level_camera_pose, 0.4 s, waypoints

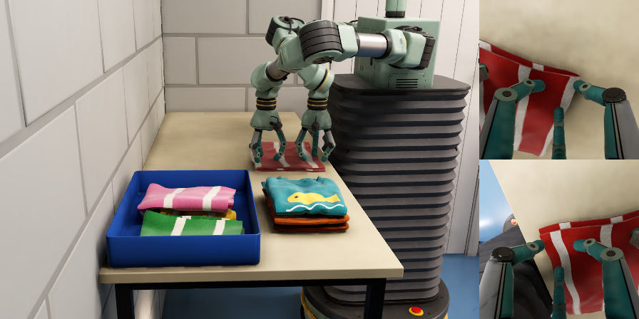R 236 465 1454, 0 100 0, -76 0 65, 53, tips 0 -34 146, 30 17 147, -30 17 147. L 81 464 1446, 0 100 0, -64 0 -77, 53, tips 0 34 147, 30 -17 146, -30 -18 147. Base. Camera 506, 0 31 95, 100 -1 0
R559616614500600500424500565053t500500500i500500500m500500500 L520616611500600500436500423053t500500500i500500500m500500500 B500500500

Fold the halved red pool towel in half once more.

R559621613500600500424500565053t500501500i499500500 L520621611500600500435500424052
